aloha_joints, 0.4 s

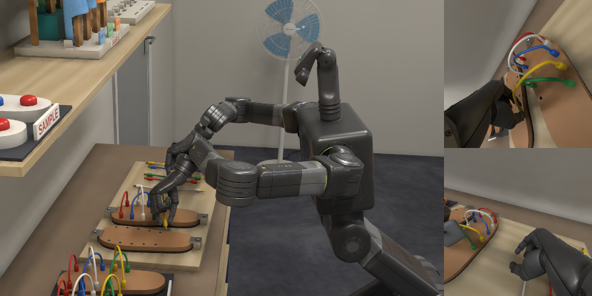R joints 86 48 -72 125 53 -73 95, 497 -86 86, 7 47 -88, 99 -15 0, 9, tips 15 29 124, 15 64 125, 6 43 75, -10 40 66, -22 39 59. L joints 106 29 -97 106 58 -103 73, 525 161 64, -9 41 -91, -99 -15 3, 2, tips 15 -36 124, 15 -61 125, 7 -44 74, -10 -41 66, -21 -39 60. Torso joints 193. Base. Camera 469 1746 911, -6 -93 -37, -100 5 3
[1.858, 0.515, -1.686, 1.857, 1.004, -1.798, 1.278, 0.02, 0.015, -0.036, 0.124, 0.015, -0.061, 0.125, 0.007, -0.044, 0.074, -0.010, -0.041, 0.066, -0.021, -0.039, 0.060, 1.502, 0.843, -1.255, 2.180, 0.919, -1.281, 1.654, 0.10, 0.015, 0.029, 0.124, 0.015, 0.064, 0.125, 0.006, 0.043, 0.075, -0.010, 0.040, 0.066, -0.022, 0.039, 0.059, 0.193, 0.000, 0.000, 0.000]

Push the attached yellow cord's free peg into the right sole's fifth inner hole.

[1.859, 0.514, -1.686, 1.856, 1.005, -1.798, 1.277, 0.00, 0.016, -0.051, 0.119, 0.018, -0.045, 0.120, 0.007, -0.044, 0.070, -0.010, -0.041, 0.062, -0.020, -0.039, 0.057, 1.501, 0.843, -1.255, 2.179, 0.920, -1.281, 1.654, 0.10, 0.015, 0.029, 0.124, 0.015, 0.064, 0.125, 0.006, 0.043, 0.074, -0.010, 0.040, 0.066, -0.021, 0.039, 0.058, 0.193, 0.000, 0.000, 0.000]
